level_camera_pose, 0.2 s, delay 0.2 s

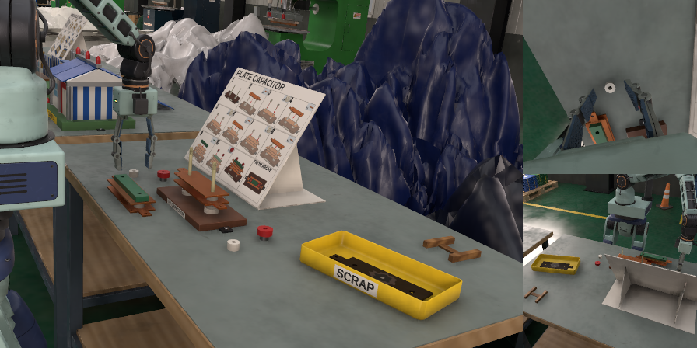R -283 415 1403, 1 100 1, 87 -1 50, 65. Base. Camera 457, 3 29 96, 100 -9 0
R429604601501600501587499550065 B500500500

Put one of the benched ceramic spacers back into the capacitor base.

R429608601501600501587499550042
